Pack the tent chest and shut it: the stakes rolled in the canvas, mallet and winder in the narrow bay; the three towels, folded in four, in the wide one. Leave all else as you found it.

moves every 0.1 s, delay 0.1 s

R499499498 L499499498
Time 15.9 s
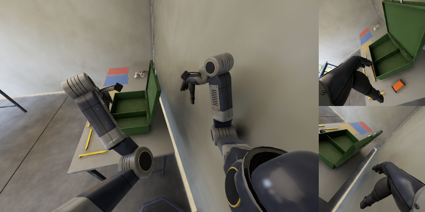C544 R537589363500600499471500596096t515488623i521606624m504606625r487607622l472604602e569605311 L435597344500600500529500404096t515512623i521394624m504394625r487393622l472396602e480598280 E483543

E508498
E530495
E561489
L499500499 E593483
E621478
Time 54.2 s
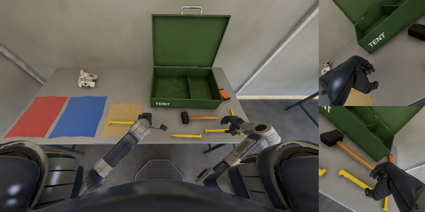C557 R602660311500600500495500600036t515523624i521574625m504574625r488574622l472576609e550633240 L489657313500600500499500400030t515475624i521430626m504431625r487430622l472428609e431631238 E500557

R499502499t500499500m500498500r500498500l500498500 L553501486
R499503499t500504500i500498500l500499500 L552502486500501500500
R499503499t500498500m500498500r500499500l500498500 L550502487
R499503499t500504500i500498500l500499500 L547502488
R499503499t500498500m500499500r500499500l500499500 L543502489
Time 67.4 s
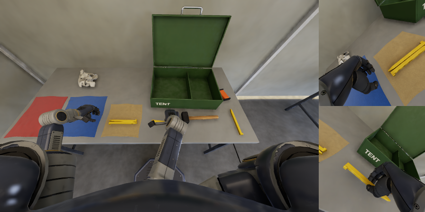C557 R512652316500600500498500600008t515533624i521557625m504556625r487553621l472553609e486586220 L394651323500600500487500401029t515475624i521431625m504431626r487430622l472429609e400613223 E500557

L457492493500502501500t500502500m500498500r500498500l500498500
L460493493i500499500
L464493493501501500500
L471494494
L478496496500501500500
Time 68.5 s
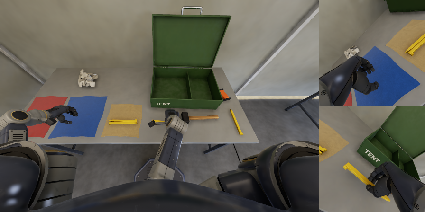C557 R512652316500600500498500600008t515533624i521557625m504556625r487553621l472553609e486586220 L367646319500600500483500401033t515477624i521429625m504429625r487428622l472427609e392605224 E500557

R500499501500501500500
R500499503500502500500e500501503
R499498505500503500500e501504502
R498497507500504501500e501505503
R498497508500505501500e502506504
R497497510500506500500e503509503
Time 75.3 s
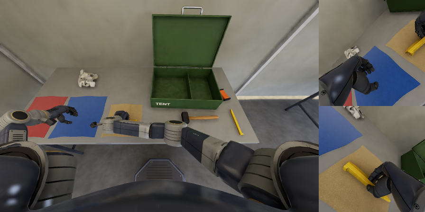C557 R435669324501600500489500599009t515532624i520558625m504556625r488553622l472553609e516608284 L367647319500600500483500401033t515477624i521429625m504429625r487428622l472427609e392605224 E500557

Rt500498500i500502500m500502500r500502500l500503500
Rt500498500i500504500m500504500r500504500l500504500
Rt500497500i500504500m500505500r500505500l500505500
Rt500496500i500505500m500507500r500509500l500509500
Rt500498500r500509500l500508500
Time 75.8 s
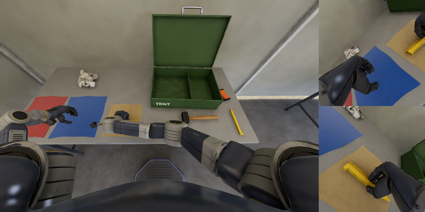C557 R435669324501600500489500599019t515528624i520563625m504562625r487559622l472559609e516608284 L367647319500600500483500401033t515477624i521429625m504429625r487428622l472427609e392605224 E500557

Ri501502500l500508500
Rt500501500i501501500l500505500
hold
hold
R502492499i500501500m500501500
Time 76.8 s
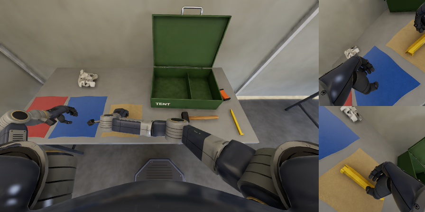C557 R438660324500600501491499600024t515527624i521566625m504567625r487567622l472569609e519608287 L367647319500600500483500401033t515477624i521429625m504429625r487428622l472427609e392605224 E500557

R528487497500505500500i500501500r500501500
R537488496500506500500i500502500m500501500r500502500l500501500
R544489495500508500500i500501500
R549489495500508500500t500499500i500501500m500501500l500502500e534516496
R553490495500508499500e536516493
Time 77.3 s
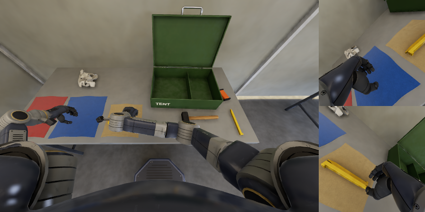C557 R458653322500600501504499600028t515526624i521568625m503568625r487569622l472571609e534616286 L367647319500600500483500401033t515477624i521429625m504429625r487428622l472427609e392605224 E500557

R555492495500509499500t500499500i500501500m501501500e535517487
R554494496500509499500e533517482
R552495497500509500500m500501500e530515480
R548497498500509500500
R545498499500509499500
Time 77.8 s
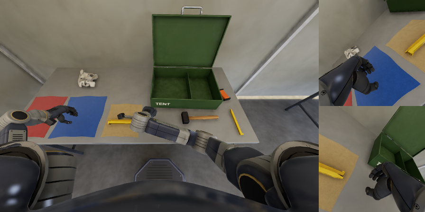C557 R485650321499600501521499598029t515525624i521569625m504569625r487569622l472572609e552625276 L367646319500600500483500401033t515477624i521429625m504429625r487428622l472427609e391605224 E500557

R544499499500510499500
R544499499500510499500
R544499499500510500500
R544498499500511500500
R544498499500511499500
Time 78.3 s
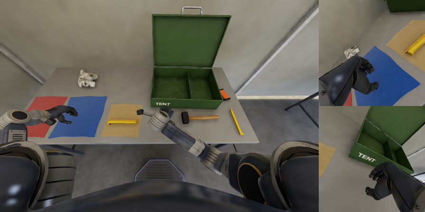C557 R509649321500600501539499592030t515525624i521569625m504570625r487569622l472572609e560631258 L367646319500600500483500401033t515477624i521429625m504429625r487428622l472427609e391605224 E500557

R544499500500511499500
R544499500500512500500
R544499499500512500500
R544499499500512499500
R544499499500512499500
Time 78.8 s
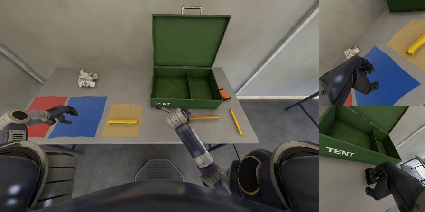C557 R533649321500600500558500582030t515525624i521569625m504570625r487569622l472572609e556633240 L367646319500600500483500401033t515477624i521429625m504429625r487428622l472427609e391605224 E500557

R544499500501511500500
R545500499501511500500
R544500499500512500500
R544499499500512499500
R545499500500512499500
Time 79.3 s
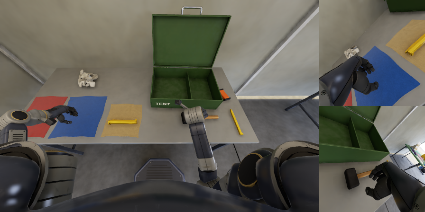C557 R557648321500600500574500567030t515525624i521569625m504570625r487569622l472572609e551632234 L367646319500600500483500401033t515477624i521429625m504429625r487428622l472427609e391605224 E500557

R545500500500512500500
R547501501500512500500
R549502501500513500500
R550502502501514500500
R550502503501514500500
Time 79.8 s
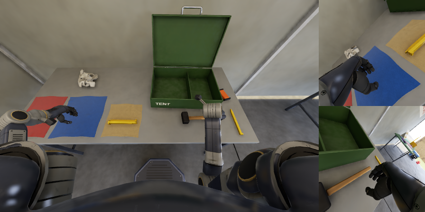C557 R582649323500600500588500547030t515525624i521569625m504570625r487569622l472572609e553633239 L367646319500600500483500401033t515477624i521429625m504429625r487428622l472427609e391605224 E500557

R550503503500514499500e520499516
R550503503500514499500
R548504503500513500500
R545504503500512500500
R543504503500512500500
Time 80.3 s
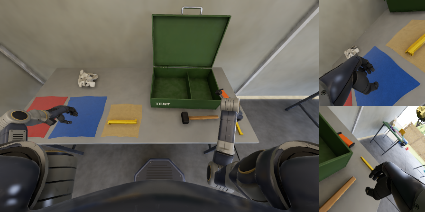C557 R606651325500600500597500526030t515525624i521569625m504570625r487569622l472572609e562632246 L367646319500600500483500401033t515477624i521429625m504429625r487428622l472427609e391605224 E500557

R540505503501511500500
R536505502501509499500
R532505502500507499500
R528506502500505500500
R524508501501504500500
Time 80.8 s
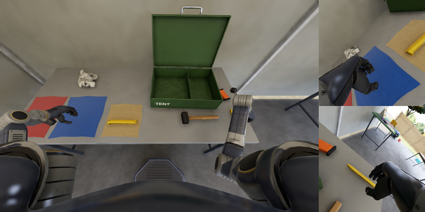C557 R625654327500600500600500509030t515525624i521569625m504570625r487569622l472572609e571629254 L367646319500600500483500401033t515477624i521429625m504429625r487428622l472427609e391605224 E500557

R521510500500504500500
R518511501500503499500 L500499499
R514511501500502499500
R511509500501502500500
R506505499
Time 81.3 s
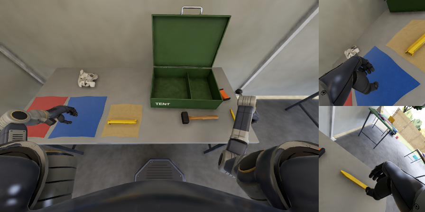C557 R636660328500600501600500503030t515525624i521569625m504570625r487569622l472572609e576627257 L367646319500600500483500401033t515477624i521429625m504429625r487428622l472427609e391605224 E500557

hold
hold
hold
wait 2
R500504499
R499509499499500500500
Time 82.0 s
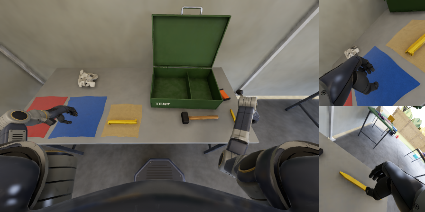C557 R636661327500600501600500502030t515525624i521569625m504570625r487569622l472572609e576628257 L367646319500600500483500401033t515477624i521429625m504429625r487428622l472427609e391605224 E500557

R498514499
R498516500500501500500
R498517499e500501497
R498516499500501500500
R498514499
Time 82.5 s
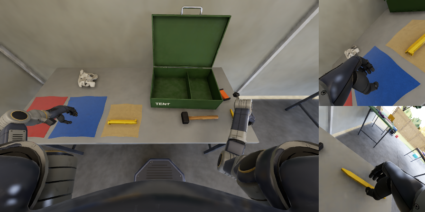C557 R635668327500600500600500502030t515525624i521569625m504570625r487569622l472572609e575628256 L367646319500600500483500401033t515477624i521429625m504429625r487428622l472427609e391605224 E500557

R498510499
R499505499
R500502499
hold
hold
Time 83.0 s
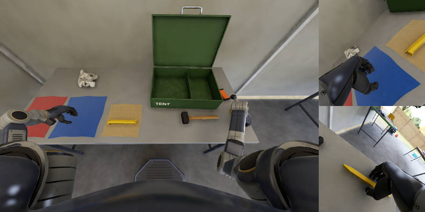C557 R634673327500600500600500501030t515525624i521569625m504570625r487569622l472572609e574628255 L367646319500600500483500401033t515477624i521429625m504429625r487428622l472427609e391605224 E500557

Rt500504500i500495500m500495500r500495500l500495500
hold
Rt500504500i500495500m500495500r500495500l500495500
Rt500504500i500495500m500495500r500495500l500495500
Ri500495500m500495500r500495500l500494500
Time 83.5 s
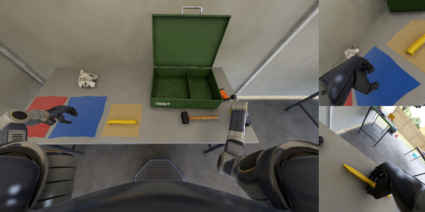C557 R634673327500600500600500501020t515529624i521564625m504564625r487564622l472567609e574628255 L367646319500600500483500401033t515477624i521429625m504429625r487428622l472427609e391605224 E500557

Rt500503500i500495500m500495500r500494500l501494500
Rt500503500i500494500m500494500r500494500l501494500
Rt500504500i500495500m500494500r500494500l500494500
Rt500499500i500494500m500494500r500494500l500495500
Rt500505499i500497499m500499499r500498499l500496500
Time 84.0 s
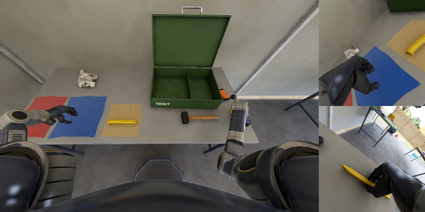C557 R634673327500600500600500501011t515530625i521557626m504556626r487556622l472556609e574628255 L367646319500600500483500401033t515477624i521429625m504429625r487428622l472427609e391605224 E500557

Rt501515495i499494497m501498498r501497499
Rt502524492i499492496m501498497r501497499
Rt502523492i499490496m500496498r501498499
Ri499487495m500494497r500497499l500499500
hold
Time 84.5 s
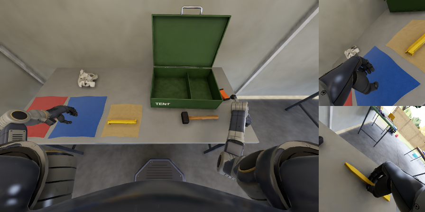C557 R634673327500600500600500501008t516534624i521558626m504557625r488555622l472554609e574628255 L367646319500600500483500401033t515477624i521429625m504429625r487428622l472427609e391605224 E500557

Rt501520493
hold
R500496499
R500490498
R500484498500499500500
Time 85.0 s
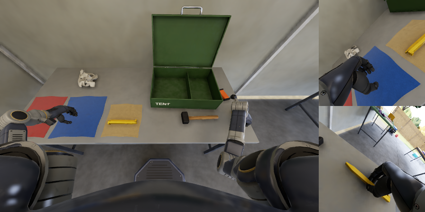C557 R634672327500600500600500501008t516534624i520558626m504556625r487554622l472553609e574628255 L367646319500600500483500401033t515477624i521429625m504429625r487428622l472427609e391605224 E500557

R499480497500498500500
R497479496500498500500t500520493i500486495m500495498
R496481496500497500500
R491482495500495500500
R484482493500492500500
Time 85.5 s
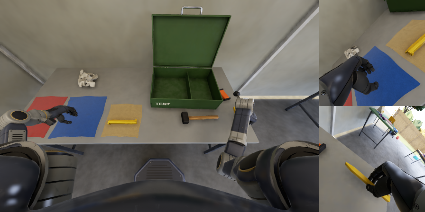C557 R632661325501600500600500507008t516533624i521558626m503556625r487554622l472553609e573629254 L367646319500600500483500401033t515477624i521429625m504429625r487428622l472427609e391605224 E500557

R475483491499489500500
R467483490500486500500
R461484489500483500500
R458486490500482501500t499520493m501495498r501497499
R457489492499483501500
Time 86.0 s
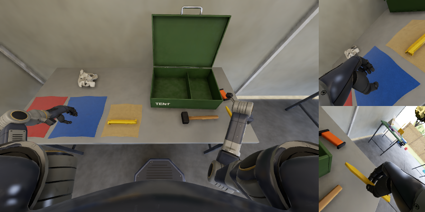C557 R613652321501600500594499534008t516533624i521558626m503556625r487554622l472553609e561632245 L367646319500600500483500401033t515477624i521429625m504429625r487428622l472427609e391605224 E500557

R458493495499484500500
R458496497500485500500
R458498499500485501500
R458499499500485501500
R457499500500485501500
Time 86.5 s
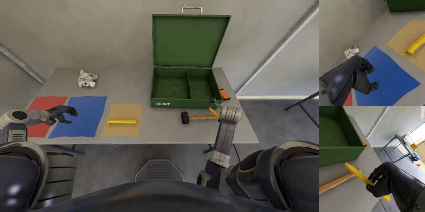C557 R590649319501600499580500560008t516533624i521557626m504556625r488554622l472553609e548632236 L367646319500600500483500401033t515477624i521429625m504429625r487428622l472427609e391605224 E500557

R455499500500485500500
R453499500500485500500e484496485
R452499500500486501500
R452499501500486501500
R451500501500485501500
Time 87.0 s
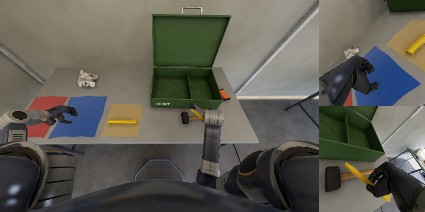C557 R564649320501600499561500579008t516533624i521557626m504556625r488554622l472553609e542631228 L367646319500600500483500401033t515477624i521429625m504429625r487428622l472427609e391605224 E500557

R451500501500485501500
R451500501500486500500t498520492
R450500501500487500500
R450499501500487501500e512503509
R451499501500488501500
